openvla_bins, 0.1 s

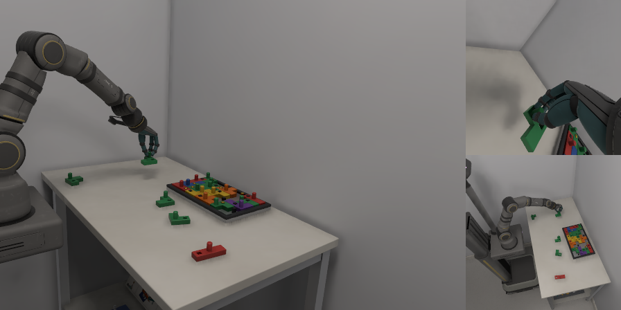R -301 -7 1309, -2 95 30, 58 -23 78, 6, tips 13 30 105, 20 48 105, 5 48 106. Base. Camera 435, 7 -97 -25

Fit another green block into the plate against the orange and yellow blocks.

148 132 118 128 127 128 0 128 128 128 128 128 128 128 128 128 128 128 128
